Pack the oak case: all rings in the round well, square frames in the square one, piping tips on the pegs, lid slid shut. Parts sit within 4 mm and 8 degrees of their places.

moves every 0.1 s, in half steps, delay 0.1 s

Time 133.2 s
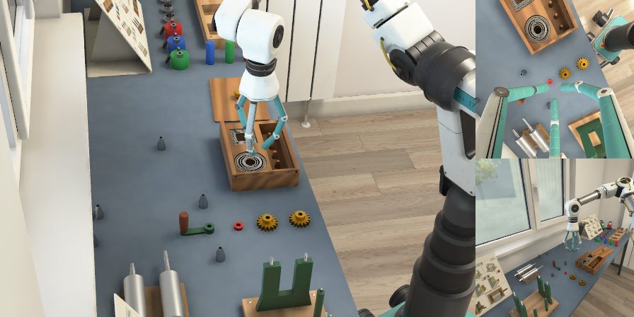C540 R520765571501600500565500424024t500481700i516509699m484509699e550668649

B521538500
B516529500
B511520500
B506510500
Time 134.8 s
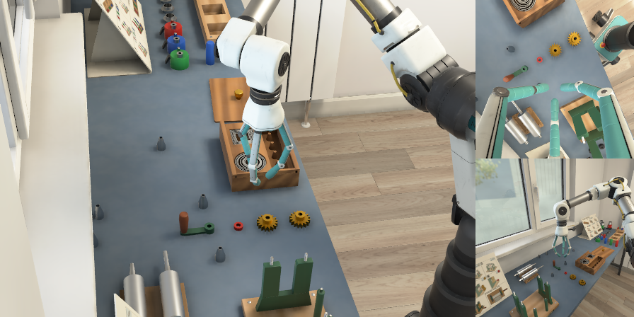C540 R520766553501600500565499424024t500481700i516509699m484509699e550668632

R388548498500500507500
R375554498498500513500
R371556497498500516500
R371556497499502519500
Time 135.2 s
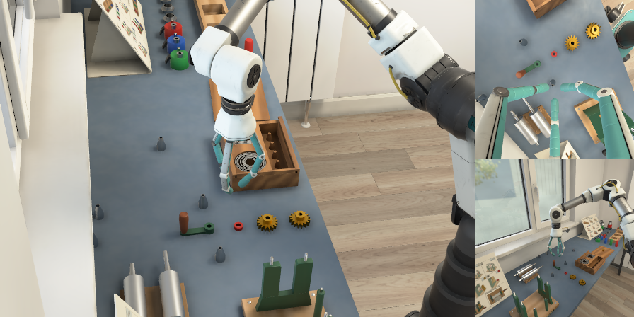C540 R501774552497600499565501424024t500481700i516509699m484509699e543672626

R371556497499502522500e455538463
R371556497498502523500
R371556497498500523500
R371554497498500523500
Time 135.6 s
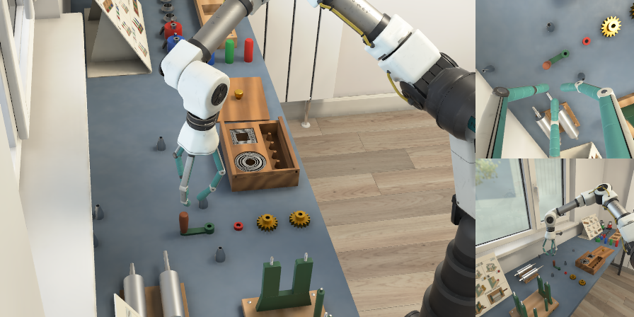C540 R479783552487599499564507424024t500481700i516509699m484509699e536678619

R371556497498500523500
R371556497496502522500
R371556497497502520500
R371556497497502520500
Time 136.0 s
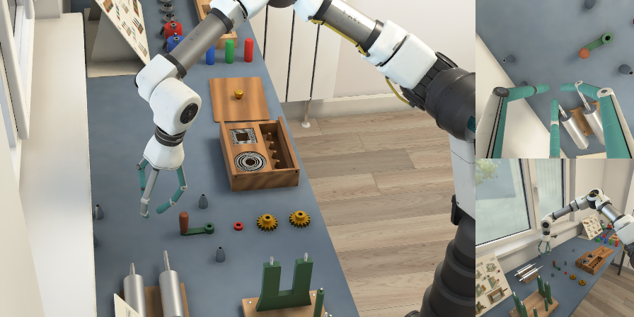C540 R457793551476597498563514423024t500481700i516509699m484509699e529685611

R374558497499500519500
R388554498
R408546497497500510500
R442530498
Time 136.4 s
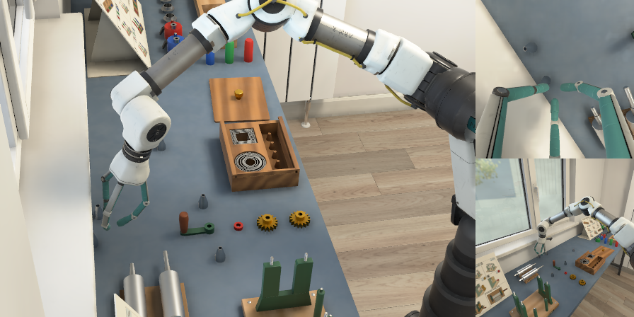C540 R436802550468595497561518423024t500481700i516509699m484509699e523697602

hold
hold
R503496500
hold
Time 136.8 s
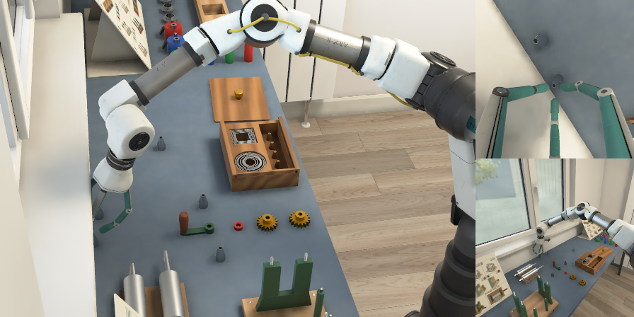C540 R430805550466594496561519423024t500481700i516509699m484509699e522699601

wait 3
R506496499
hold
R506496499
hold
hold
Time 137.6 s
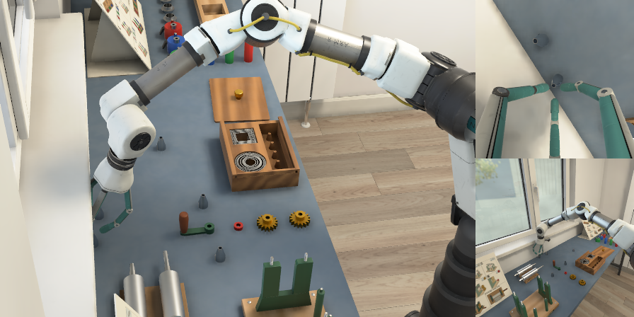C540 R430805550466594496561519423024t500481700i516509699m484509699e522699601

R501502506
R497508510503500500500
R495520511
R491530506
R494530501500500500500
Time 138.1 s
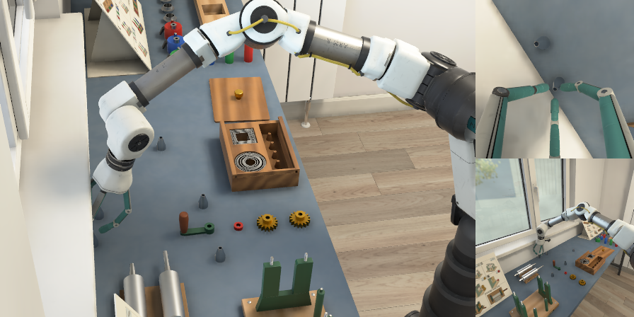C540 R429809552466594497561519423024t500481700i516509699m484509699e521701600

R498524499
R503518500
R503512500
hold
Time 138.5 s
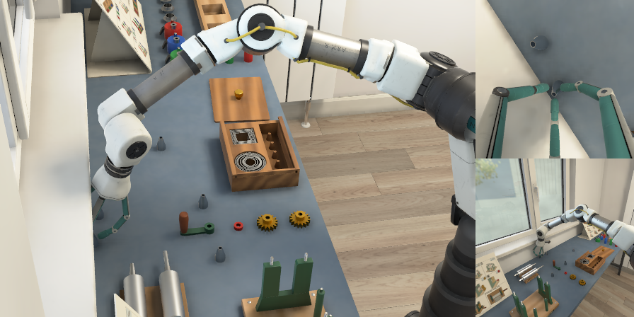C540 R428813552466594497561519423024t500481700i516509699m484509699e520704599

hold
hold
Rt500503500i498499500m502499500
Rt500506500i496498500m503498500
Rt500506500i496498500m503498500
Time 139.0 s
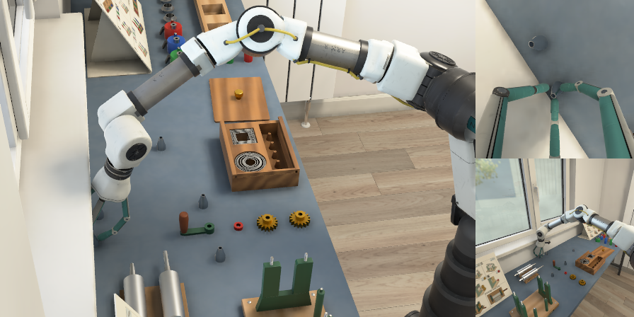C540 R428813551466594497561519423021t500483700i515508699m485509699e520705599

Rt500505500i496498500m503498500
Ri496498500m503498500
Rt500502499i499499499m501499499
Rt500506497i494496497m506497497
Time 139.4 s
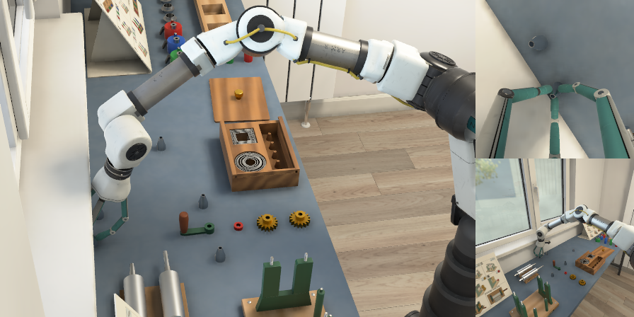C540 R428813551466594497561519423014t500488700i511507700m487507700e520705599

Rt500510496i489493495m512494495
R506492499t500511496i487492495m514492495
R514472501e503494512
R526448504i489494496e511472525
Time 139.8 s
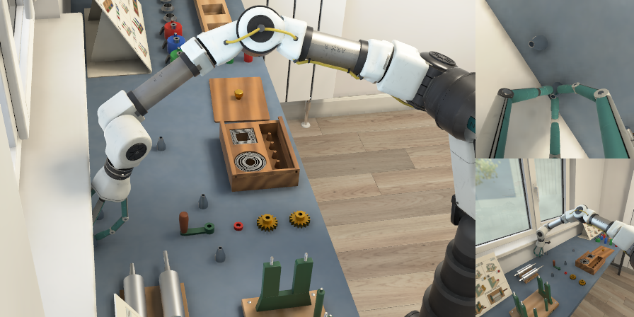C540 R428813551466594497561519423010t500490699i509505698m488507698e520704600

R548420513500496500500m512491495e520450547
R571404522501492498500e535432568
R592412537502482497500e543438593
R607428550504474495500
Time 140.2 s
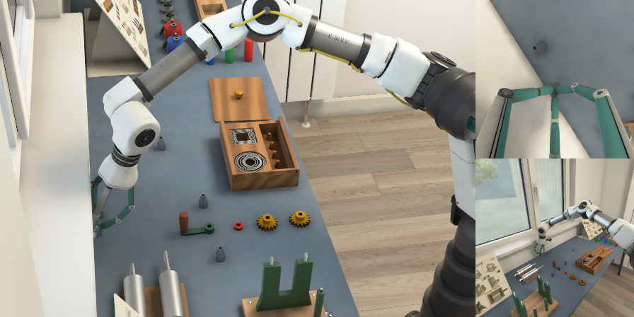C540 R435801554466594496562519424010t500490699i509505698m488507699e526693610

R614452561502466494500
R619470567503462492500
R623484569503460492500
R623490569502458494500
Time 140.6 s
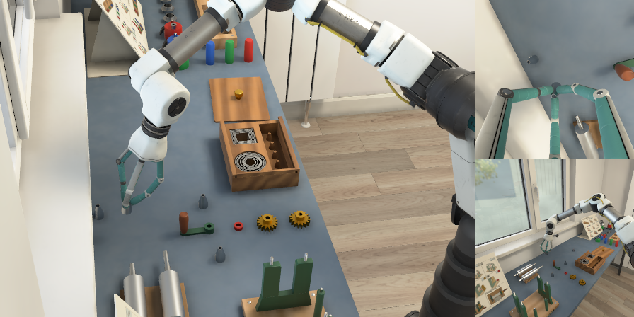C540 R453793564470595491576518437010t500490699i509505698m488507699e535689631

R623494569502456494500
R619494567501456496500e577594643
R597496553501464496500i489496496m512490495e564606616
R572498537501472496500e550604588
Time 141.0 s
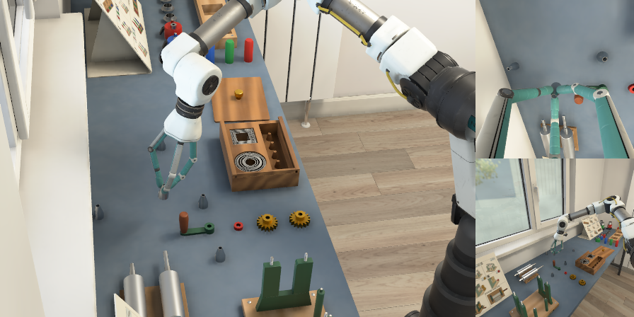C540 R473792575475596485589517457010t500490699i509505698m488507699e548700654

R550498526502480497500e535586558
R542498523502484497500i491494497m514491495e529566541
R542496521501484498500e529534531
R543496519501484498500
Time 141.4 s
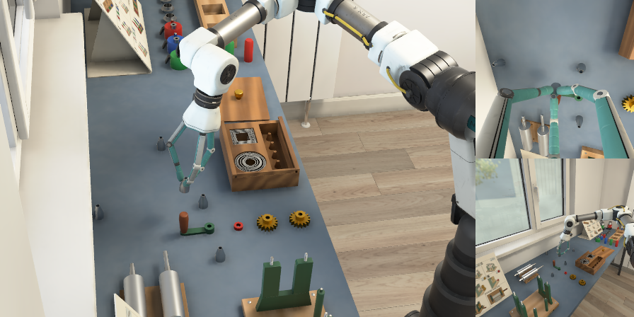C540 R481793580478596482594516469010t500490699i508506698m487506699e553711662

R557496527500478500500e551436522
R579496545500470500500e576402525
R599494562498464499500e601390531
R613494572497458500500
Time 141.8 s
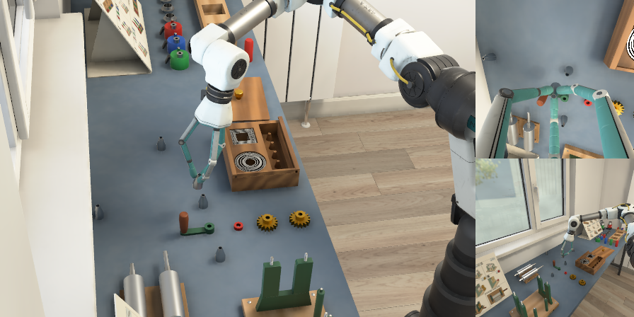C540 R491792585481596480597516482010t500490699i508506698m487506699e564698666

R619496574496458499500
R620498573494456501500
R621498571494458501500t499509497i492494496m515492493
R623498572496458502500e636488534
